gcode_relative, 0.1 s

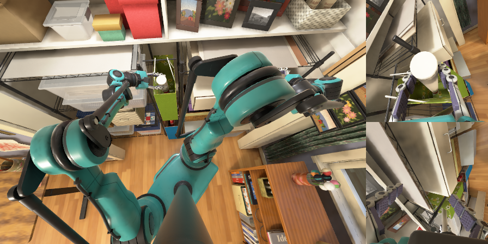R -20 -640 439, 62 -35 -71, -7 87 -49, 116. L 429 -363 363, -28 -78 -56, -66 58 -48, 49. Camera 10 -49 974, 25 -30 -92, -77 -64 0

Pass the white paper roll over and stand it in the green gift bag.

T2 G91 G1 X3.0 Y-2.3 Z-14.5 A0.1 B-0.3 C-0.6 S41.2
